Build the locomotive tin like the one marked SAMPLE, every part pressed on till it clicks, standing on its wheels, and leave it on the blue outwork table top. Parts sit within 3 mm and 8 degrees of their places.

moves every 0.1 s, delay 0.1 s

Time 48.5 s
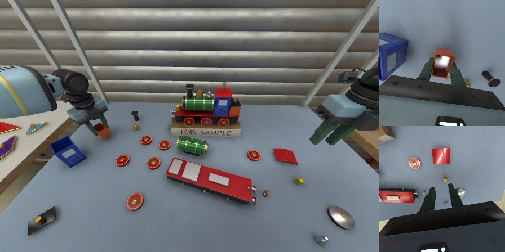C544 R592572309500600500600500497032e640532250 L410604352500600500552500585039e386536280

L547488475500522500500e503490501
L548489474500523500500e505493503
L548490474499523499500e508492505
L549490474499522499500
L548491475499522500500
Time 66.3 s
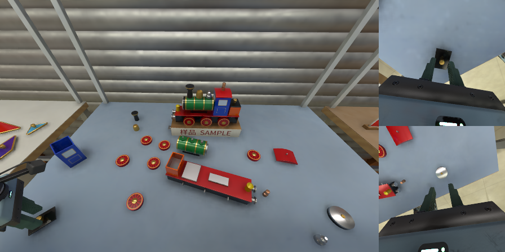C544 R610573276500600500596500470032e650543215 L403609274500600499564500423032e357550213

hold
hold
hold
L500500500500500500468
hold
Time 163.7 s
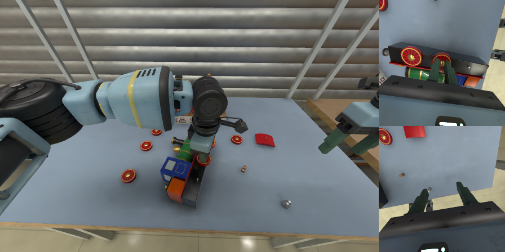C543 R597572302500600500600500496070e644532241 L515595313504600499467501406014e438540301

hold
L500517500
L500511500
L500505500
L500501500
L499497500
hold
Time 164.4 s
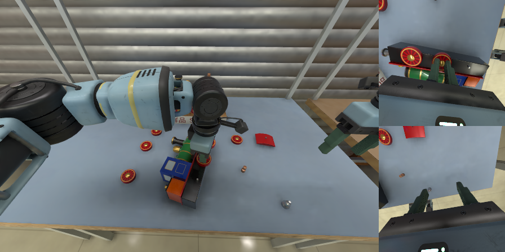C544 R597572302500600500600500496070e644532241 L515595313504600499467500406014e438540301

L500497500
hold
hold
hold
L500500500500500501516
L500502500
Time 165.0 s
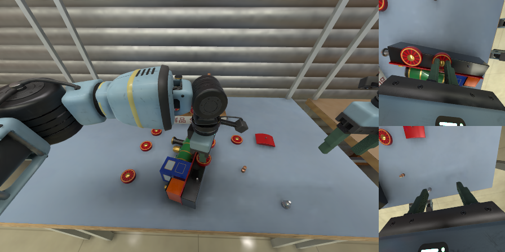C544 R597572302500600500600500496070e644531241 L515594313504600498467500406014e437540301

hold
hold
hold
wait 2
L494493500
L485486499
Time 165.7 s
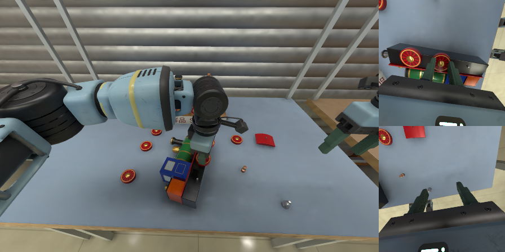C544 R597572302500600500600500496070e644532241 L515594313503600498466499406030e438540301

L468489498e468490496
L453496496500499501500
L445500495
L444503495500499501500
L443504495
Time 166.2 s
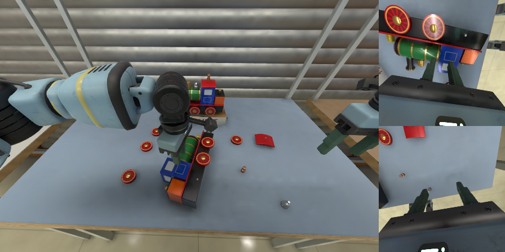C544 R597573302500600500600500496070e644532241 L493592311503600499468500405030e419539298

L443506495500499502500e448503478
L443507495e453501475
L445508495
L448510495500500501500
L453514495
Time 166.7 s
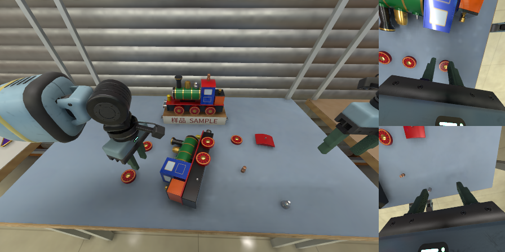C544 R597573302500600500600500496070e644532241 L462595308501600499469500405030e392541285

L470517497500499501500
L488518499
L498512500
L500504500
hold
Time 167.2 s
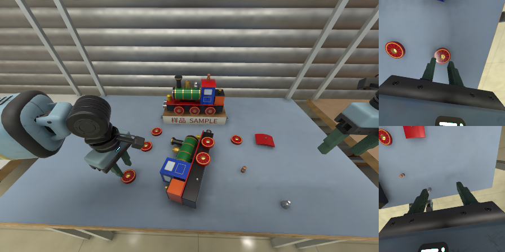C544 R597573302500600500600500496070e644532241 L451603307500600500469500405030e381545276

L500500500
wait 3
L501510499500500500504
L501520499e501507501
L500523499e501507501
L500519499e501505501
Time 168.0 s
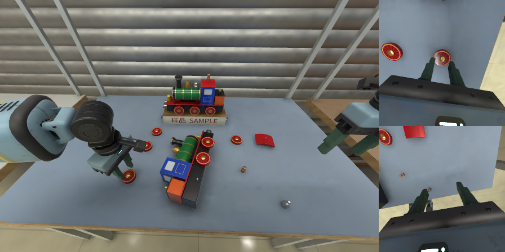C544 R597573302500600500600500496070e644532241 L451607307500600500470499405034e382547276

L500511499e500504500
hold
L500502500
hold
L500502500500500500466
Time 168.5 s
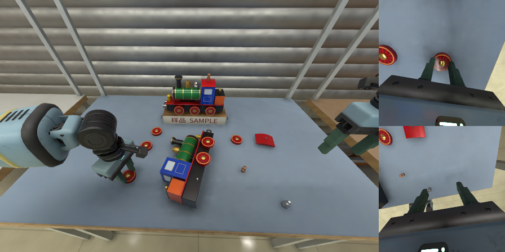C544 R597572302500600500600500496070e644532241 L451611306500600500470500405034e382548277

hold
hold
hold
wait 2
L501489499
L504476499
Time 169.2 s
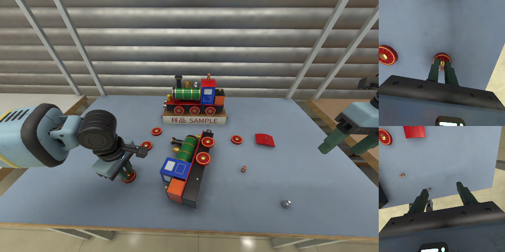C544 R597572302500600500600500496070e644532241 L452611307500600501470500405014e382548276

L516464498
L529460494499501499500
L542464492e530480524
L550472491e539481528
L555478490500500499500e545485528
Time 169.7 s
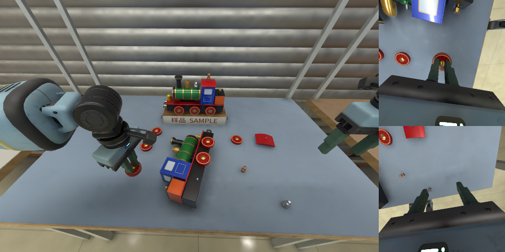C544 R597572302500600500600500496070e644532241 L463594304501600499469500405014e390541283

L556483489e547488525
L556488489e549490522
L557492489499500498500e554494519
L556498489e552497515
L550502491e547498510
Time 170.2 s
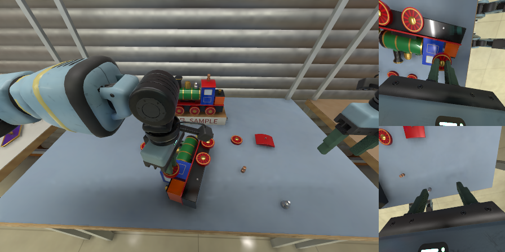C544 R597573302500600500600500496070e644532241 L494586298502600499469499405014e417534297

L532510494
L514517497
L503514499500500499500
hold
hold
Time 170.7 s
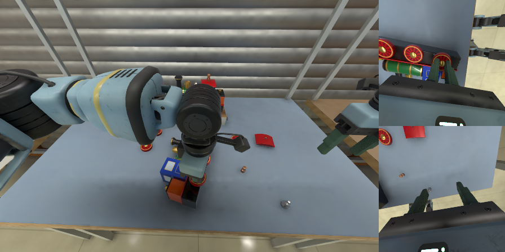C544 R597573302500600500600500496070e644532241 L510591296503600498469499405014e431537300

hold
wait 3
L500501501
L500503502
L500504502
L500504501
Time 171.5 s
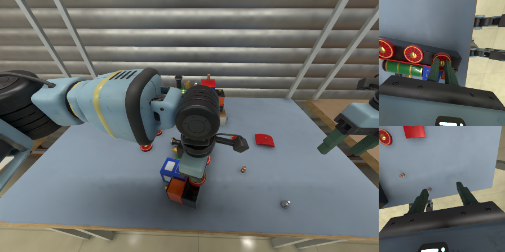C544 R597573302500600500600500496070e644532241 L509592296504600498469499405014e431537300

L500504500
L500504500
L501505500
L501505500
L500503500
